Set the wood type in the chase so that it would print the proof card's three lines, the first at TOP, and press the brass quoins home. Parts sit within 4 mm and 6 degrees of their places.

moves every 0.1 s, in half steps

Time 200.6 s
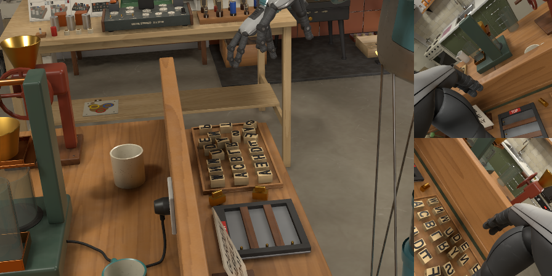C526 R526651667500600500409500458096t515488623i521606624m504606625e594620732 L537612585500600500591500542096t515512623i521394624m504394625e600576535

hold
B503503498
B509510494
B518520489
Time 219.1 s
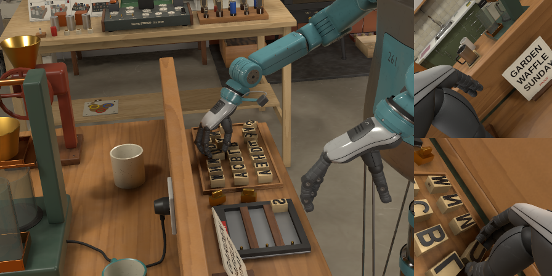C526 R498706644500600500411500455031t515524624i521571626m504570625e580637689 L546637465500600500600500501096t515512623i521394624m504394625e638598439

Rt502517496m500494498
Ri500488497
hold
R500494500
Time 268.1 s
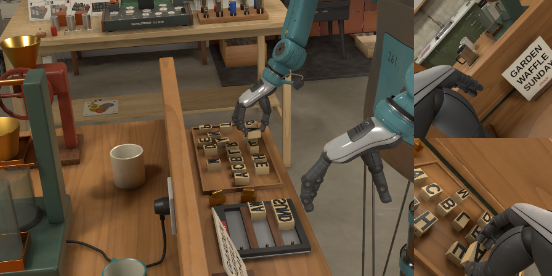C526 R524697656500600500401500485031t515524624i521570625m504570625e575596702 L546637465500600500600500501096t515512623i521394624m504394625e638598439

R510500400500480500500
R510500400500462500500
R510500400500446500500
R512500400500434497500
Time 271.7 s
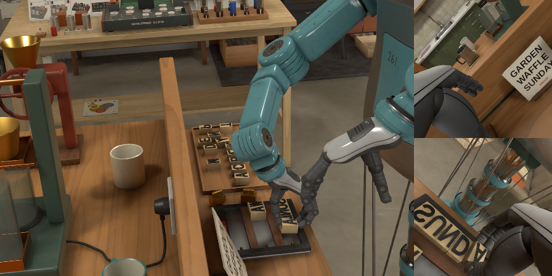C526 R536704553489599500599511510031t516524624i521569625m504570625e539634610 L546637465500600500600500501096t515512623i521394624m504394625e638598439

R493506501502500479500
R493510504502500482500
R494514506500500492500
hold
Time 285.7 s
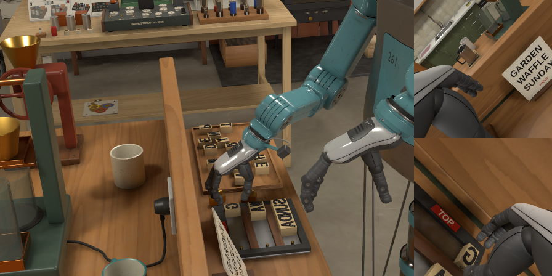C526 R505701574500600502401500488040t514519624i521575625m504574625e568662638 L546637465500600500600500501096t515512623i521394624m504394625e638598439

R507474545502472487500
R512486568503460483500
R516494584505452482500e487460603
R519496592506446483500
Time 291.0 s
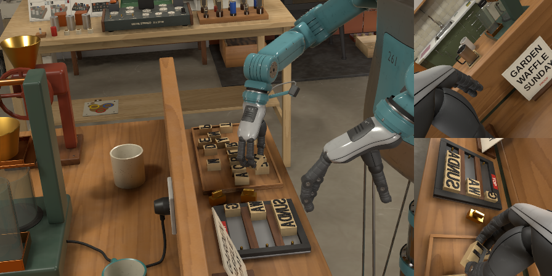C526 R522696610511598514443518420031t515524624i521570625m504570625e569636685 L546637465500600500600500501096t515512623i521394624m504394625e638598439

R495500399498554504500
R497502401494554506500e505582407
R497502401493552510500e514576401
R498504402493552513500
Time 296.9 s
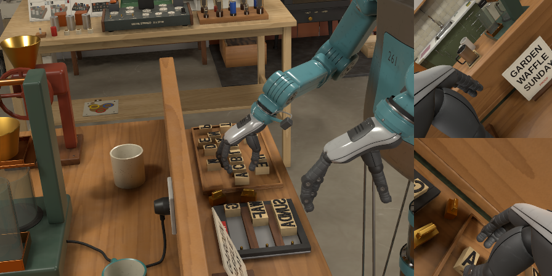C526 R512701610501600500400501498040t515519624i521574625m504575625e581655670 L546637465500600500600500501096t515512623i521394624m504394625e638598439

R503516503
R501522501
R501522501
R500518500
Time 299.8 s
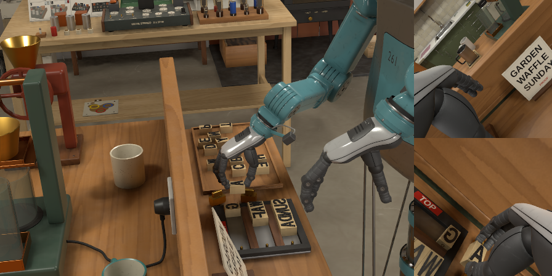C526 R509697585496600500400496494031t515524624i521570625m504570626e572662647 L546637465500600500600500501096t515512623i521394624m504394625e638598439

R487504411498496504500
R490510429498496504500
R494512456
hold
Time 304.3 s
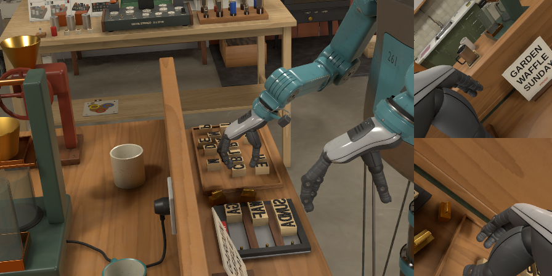C526 R513698612500600500400500509040t515519624i521574625m504574626e582656668 L546637465500600500600500501096t515512623i521394624m504394625e638598439

R516500595500512500500
R516500595500512500500
R515500597501512499500e532446566
R516500595501512499500e531440564
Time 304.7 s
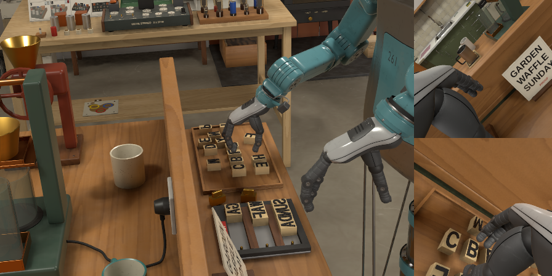C526 R516698630500600500401500517040t515519624i521574625m504574626e590647683 L546637465500600500600500501096t515512623i521394624m504394625e638598439

R515500594500512500500
R516500595500512500500
R515504594501510501500
R513510587501510501500
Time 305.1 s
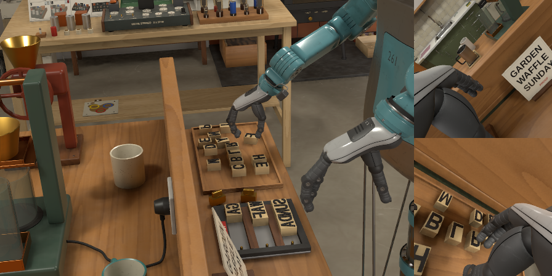C526 R520698653500600500403500526040t515519624i521574625m504574626e598634694 L546637465500600500600500501096t515512623i521394624m504394625e638598439

R512514574500510500500
R509516555
R505512534501504499500
hold
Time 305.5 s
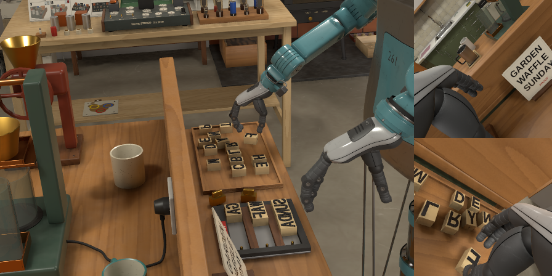C526 R522701665500600500405501531040t515519624i521574625m504574626e603629697 L546637465500600500600500501096t515512623i521394624m504394625e638598439

R500502503
R500500500
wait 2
R503504500501500501500
R506508500
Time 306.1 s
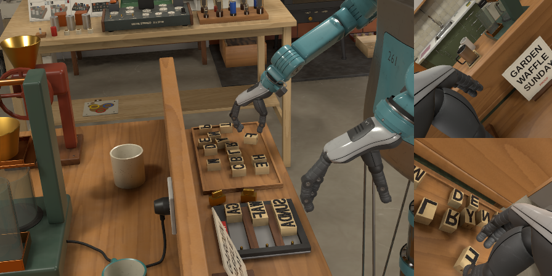C526 R522701666500600500405500531040t515519624i521574625m504574626e603629697 L546637465500600500600500501096t515512623i521394624m504394625e638598439

R504514499
R501522499e499508496
R500522500
R499516501
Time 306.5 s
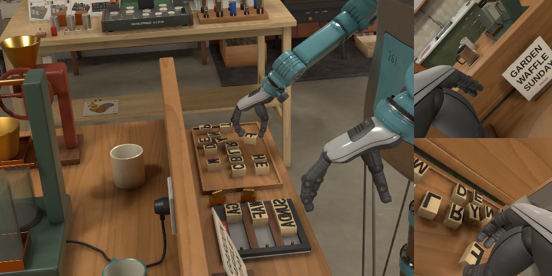C526 R522705666500600501405500531040t515519624i521574625m504574626e603631696 L546637465500600500600500501096t515512623i521394624m504394625e638598439

R500510500
R500504500
R500500500
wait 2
Rt500505500i500495500m500494500
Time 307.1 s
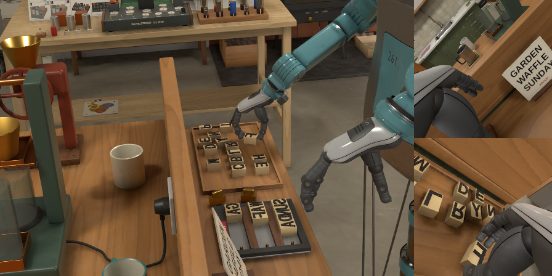C526 R522706666500600501405500531040t515519624i521574625m504574626e603632695 L546637465500600500600500501096t515512623i521394624m504394625e638598439

hold
Rt500505500i500495500m500494500
Rt500501500i500499500m500499500
Rt500507499i500496499m501498499
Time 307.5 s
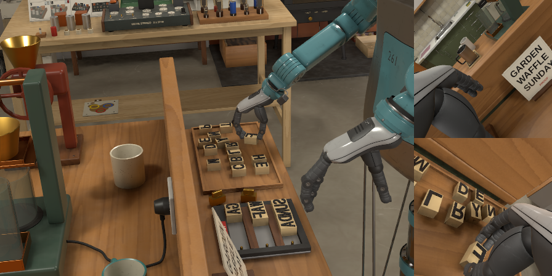C526 R522706666500600501405500531034t516522625i521570626m504570626e603632695 L546637465500600500600500501096t515512623i521394624m504394625e638598439

Rt500513497i500493498m501496498
Rt501517496i499491498m500495498
Rt501516496m500495498
Rt501516496i499490498m500493498
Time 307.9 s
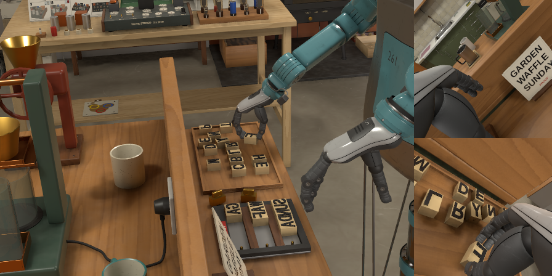C526 R522706666500600501405500531031t515524624i521570625m504570625e603632695 L546637465500600500600500501096t515512623i521394624m504394625e638598439

hold
R500498500
R500492500
R500480500
R500464500
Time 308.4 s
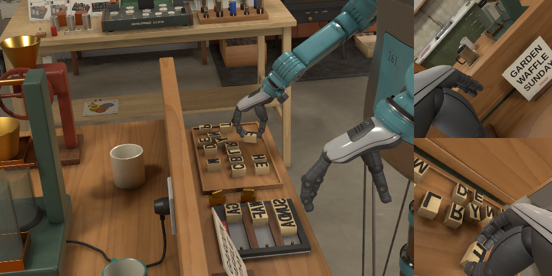C526 R522704666500600501405500531031t515524624i521570625m504570625e603631696 L546637465500600500600500501096t515512623i521394624m504394625e638598439

R500458492
R499468476500498500500
R498480455499496501500e486508497
R497492433500492503500e479526487
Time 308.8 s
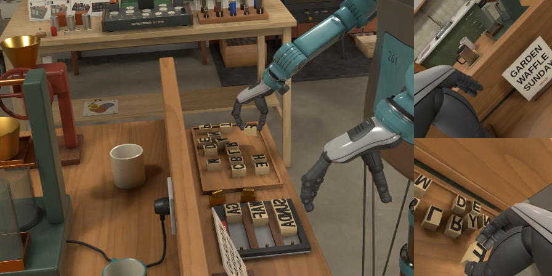C526 R522698661499600500405499530031t515524624i521570625m504570625e602629697 L546637465500600500600500501096t515512623i521394624m504394625e638598439

R499498418501490501500e477544475
R501500408500490500500e475556463
R500500404499490501500e476562454
R500500401500490503500e476564448
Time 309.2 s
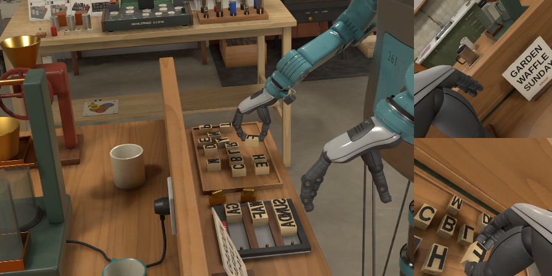C526 R522697642498600501403498523031t515524624i521570625m504570625e597640689 L546637465500600500600500501096t515512623i521394624m504394625e638598439

R500502401500490503500
R498500402499488501500
R500500404500488500500
R500502404500490500500
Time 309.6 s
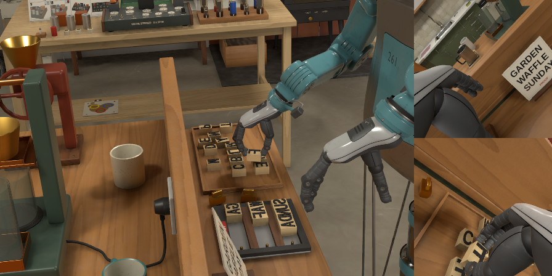C526 R522697621497600501401497515031t515524624i521570625m504570625e592653676 L546637465500600500600500501096t515512623i521394624m504394625e638598439

R498502402499490501500
R500500401500488503500
R500500404500488503500e474530429
R500500404499490501500e472524427
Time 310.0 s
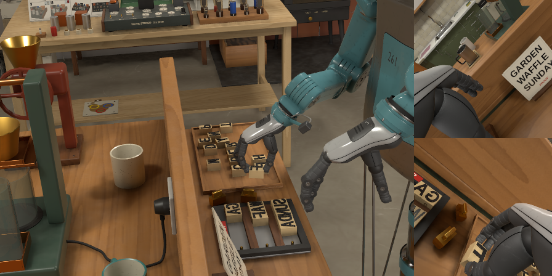C526 R521698600495600501400495507031t515524624i521570625m504570625e586662660 L546637465500600500600500501096t515512623i521394624m504394625e638598439

R500500404499490501500e475520424
R501500402499490501500e476518423
R500500404500490503500e478512424
R498500402500488503500
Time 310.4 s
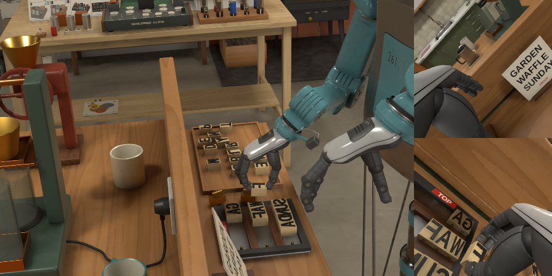C526 R521698579494600500400494500031t515524624i521570625m504570625e581666644 L546637465500600500600500501096t515512623i521394624m504394625e638598439

R498500405499488501500
R499500412499490501500
R499504426499492501500
R500510445499494501500
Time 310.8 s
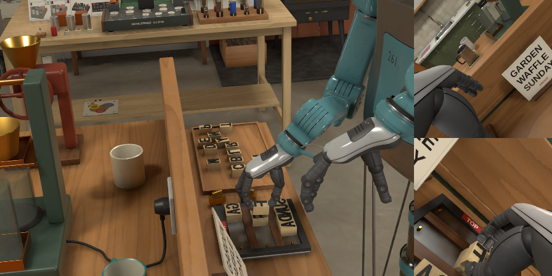C526 R521698560493600500401493493031t515524624i521570625m504570625e578666629 L546637465500600500600500501096t515512623i521394624m504394625e638598439

R499512467
R500506486
hold
hold
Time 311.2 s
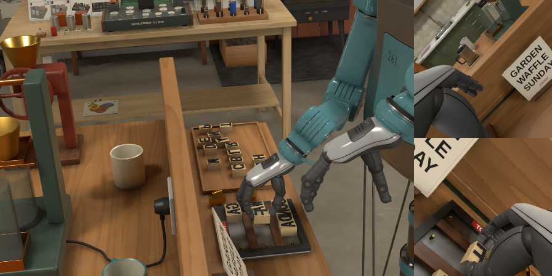C526 R521699556493600499401493491031t515524624i521570625m504570625e578666625 L546637465500600500600500501096t515512623i521394624m504394625e638598439

R503508503500496506500
R503516503498494510500
R503520503
R501518501
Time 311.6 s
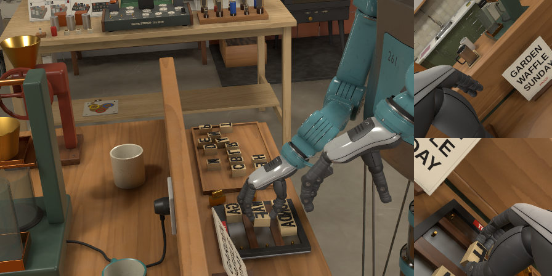C526 R521702556489599498401488489031t515524624i521570625m504570625e579666628 L546637465500600500600500501096t515512623i521394624m504394625e638598439

R503512500
R503506500501500499500
R499504501502500490500e486496497
R494506503502500482500
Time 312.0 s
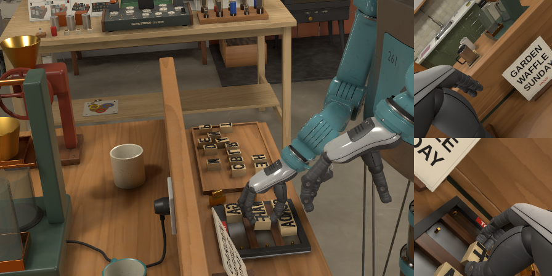C526 R521704557491600499401491489031t515524624i521570625m504570625e578666628 L546637465500600500600500501096t515512623i521394624m504394625e638598439

R494512503502500482500
R494512503500500489500
R497508503
hold
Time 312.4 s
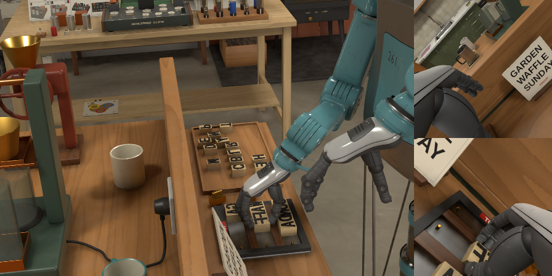C526 R520706557500600499401500489031t515524624i521570625m504570625e576665627 L547637465500600500600500501096t515512623i521394624m504394625e638598439

hold
Rt501512497i500492498m500496499
Rt500504500i500497500m500498500
Rt500499500i500501500m500501500
Rt500499500i500502500m500501500
Rt500499500i500502500m500502500
Rt500498500i500502500m500503500
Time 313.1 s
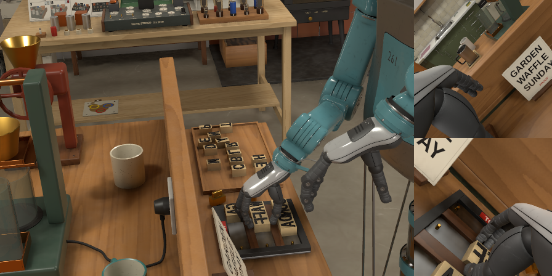C526 R520706557500600500401500489035t515521625i521572626m504571626e576665627 L546637465500600500600500501096t515512623i521394624m504394625e638598439

Rt500498500i500503500m500503500
Rm500503500
hold
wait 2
R500498500
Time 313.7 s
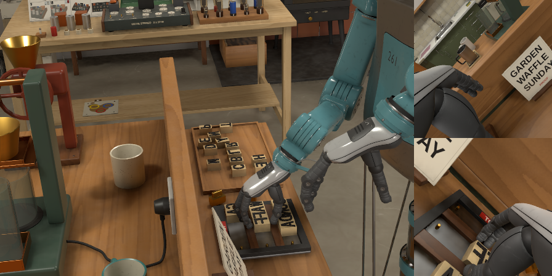C526 R520706557500600500401500489040t515520624i521574625m504575625e576665627 L546637465500600500600500501096t515512623i521394624m504394625e638598439

R503492500
R503478500
R500466503
R497464517
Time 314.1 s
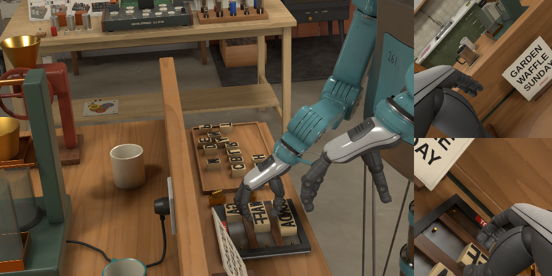C526 R521701558500600499401500489040t515520624i521574625m504575626e576665627 L546637465500600500600500501096t515512623i521394624m504394625e638598439

R493470537
R491484561
R489494582
R486500596501498499500e503492588
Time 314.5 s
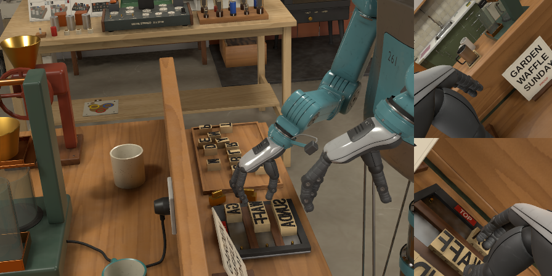C526 R519698572500600499401500489040t515520624i521574625m504575626e577665637 L546637465500600500600500501096t515512623i521394624m504394625e638598439

R485500603e505486595
R485500606e510480595
R487500606e515474594
R485500606500498500500
